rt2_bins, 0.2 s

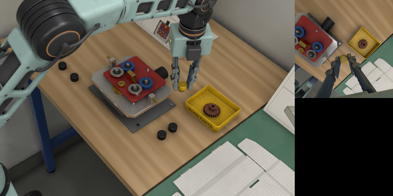R 594 -39 148, 1 0 -100, 90 -44 1, 26. Base. Camera 56 -583 939, 40 52 -75, 83 -56 6

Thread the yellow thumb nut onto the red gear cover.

0 125 154 135 128 127 205 227 128 128 128
